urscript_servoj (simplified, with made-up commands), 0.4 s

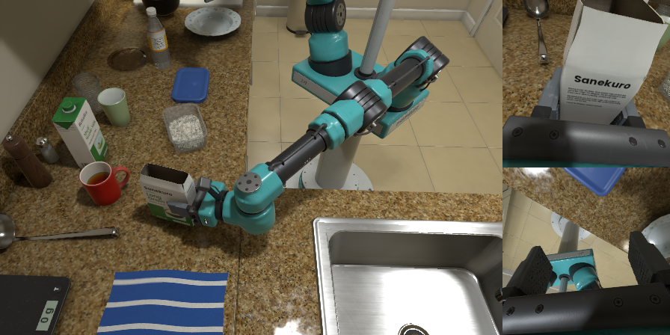R joints -16 15 88 -19 83 20, 556 -272 335, 0 0 -100, 0 -100 0, 94. L joints 2 71 24 64 58 88, 939 125 102, 52 -84 -13, -85 -52 0, 47. Camera 1128 582 792, -42 -46 -78, -74 67 1
right: servoj([-0.2832, 0.2682, 1.5284, -0.3378, 1.4535, 0.3414])
right: rq_move(0)
left: servoj([0.0361, 1.2454, 0.4215, 1.1251, 1.0126, 1.5374])
left: rq_move(126)

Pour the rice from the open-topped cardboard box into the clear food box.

left: servoj([0.0430, 1.2550, 0.4370, 1.1410, 1.0005, 1.5096])
left: rq_move(133)
